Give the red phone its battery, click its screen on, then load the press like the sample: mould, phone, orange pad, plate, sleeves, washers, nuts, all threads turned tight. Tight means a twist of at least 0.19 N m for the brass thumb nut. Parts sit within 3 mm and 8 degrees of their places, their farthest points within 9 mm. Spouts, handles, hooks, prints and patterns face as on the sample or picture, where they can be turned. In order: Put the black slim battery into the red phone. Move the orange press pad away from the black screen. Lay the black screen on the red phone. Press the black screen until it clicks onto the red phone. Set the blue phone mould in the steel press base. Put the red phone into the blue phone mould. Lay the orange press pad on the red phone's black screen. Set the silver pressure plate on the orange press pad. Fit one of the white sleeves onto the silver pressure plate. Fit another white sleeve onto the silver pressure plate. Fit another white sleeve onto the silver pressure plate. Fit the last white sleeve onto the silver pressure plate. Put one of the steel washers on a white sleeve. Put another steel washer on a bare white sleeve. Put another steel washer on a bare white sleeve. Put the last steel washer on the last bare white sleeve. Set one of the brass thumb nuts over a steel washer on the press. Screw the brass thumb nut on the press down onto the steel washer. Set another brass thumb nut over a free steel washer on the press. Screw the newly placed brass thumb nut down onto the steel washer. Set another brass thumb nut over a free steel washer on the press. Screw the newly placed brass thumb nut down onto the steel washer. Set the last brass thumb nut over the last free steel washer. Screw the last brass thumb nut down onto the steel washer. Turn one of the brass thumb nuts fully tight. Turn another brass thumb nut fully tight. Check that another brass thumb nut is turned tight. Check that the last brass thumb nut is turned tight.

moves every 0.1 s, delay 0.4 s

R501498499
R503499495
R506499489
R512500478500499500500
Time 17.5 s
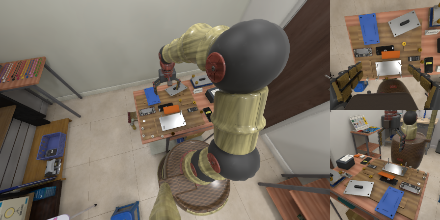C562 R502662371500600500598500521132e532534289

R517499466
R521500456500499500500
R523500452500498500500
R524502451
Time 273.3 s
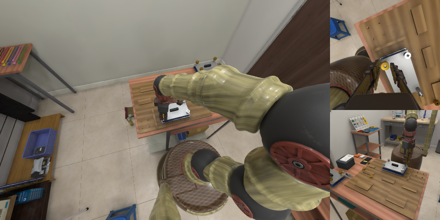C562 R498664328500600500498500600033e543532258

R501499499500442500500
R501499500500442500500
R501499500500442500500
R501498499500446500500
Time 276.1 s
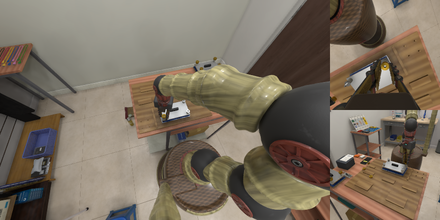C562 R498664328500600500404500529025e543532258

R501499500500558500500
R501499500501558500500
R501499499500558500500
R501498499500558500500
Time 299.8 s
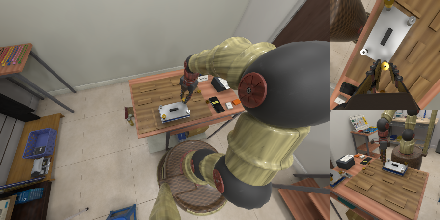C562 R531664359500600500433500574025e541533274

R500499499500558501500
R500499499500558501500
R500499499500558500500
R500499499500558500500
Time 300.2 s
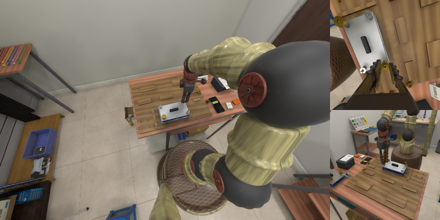C562 R531664359500600500499500600025e541533274

R500499499500558501500
R500499499500559501500
R500498499500559500500
R499498499500558500500
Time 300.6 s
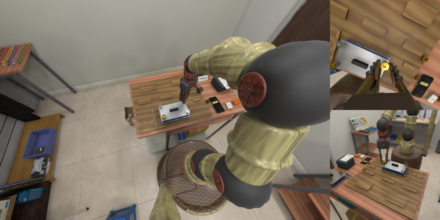C562 R531664359500600500580500560025e541533274

R500498499501558500500
R500498499501558500500
R500498499500558500500
R500498500500558501500
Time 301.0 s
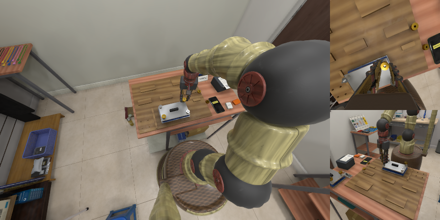C562 R531664359500600500598500481025e541533275

R500498500501558501500
R500498500501558500500
R500498500500558500500
R500498500500559500500
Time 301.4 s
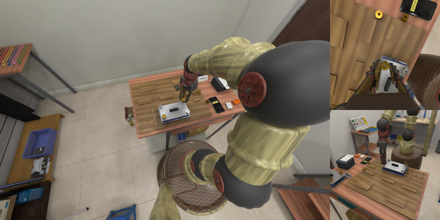C562 R531664358500600500552500415025e541533275

R500498499501559500500
R500498499501558500500
R501498499500554500510
R501498499500535500508
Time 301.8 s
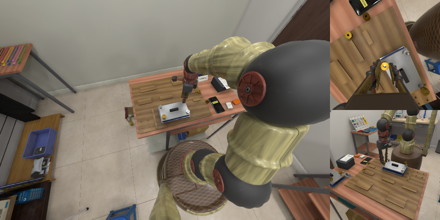C562 R531664359500600500472500404025e541533275

R501498499501514500500
Re499504500
R501498499500500500500
hold
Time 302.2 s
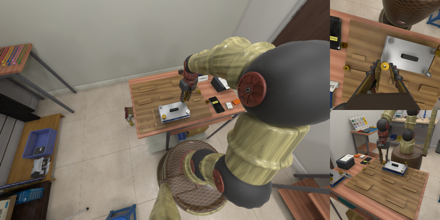C562 R531664358500600500411500455025e541533275

hold
hold
hold
R500499499500477500500
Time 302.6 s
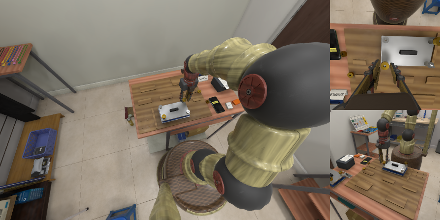C562 R531663359500600500406500467033e541533274

R500499499500453500500
R501499499500442500500
R501499499500442500500
R501499499500442500500
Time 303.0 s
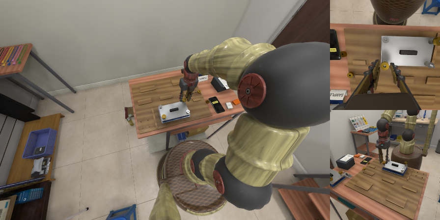C562 R531664358500600500406500467033e541533274

R501498499500442500500
R501498499500442500500
R501498499500442500500
R501499499500442500500
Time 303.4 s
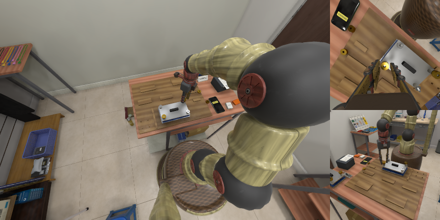C562 R531664358500600500452500412033e541533274

R501499500500442500500
R501499500500442500500
R501499499500442500500
R501499499500442500500
